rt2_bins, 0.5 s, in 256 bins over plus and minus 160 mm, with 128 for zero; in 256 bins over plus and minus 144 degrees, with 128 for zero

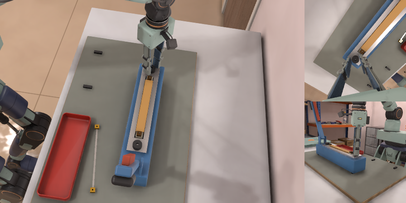R 594 151 128, 0 -1 -100, -59 -81 1, 31. Base. Camera 635 -595 988, -2 58 -82, 99 14 7

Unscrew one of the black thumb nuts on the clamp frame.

0 128 128 130 128 128 92 197 128 128 128
